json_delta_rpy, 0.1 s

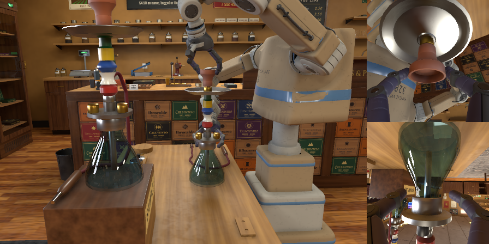R 319 19 130, 16 87 -46, -98 18 0, 68, tips 0 -43 146, 0 42 146. L 331 75 422, -29 -50 -82, 86 -51 0, 50, tips 0 32 145, 0 -34 146. Base. Camera 444 1052 462, -3 -97 -22, -100 3 -1

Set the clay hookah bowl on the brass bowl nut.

{"left": {"position": {"x": 0.2, "y": -0.4, "z": -0.5}, "grip": 0.28}}
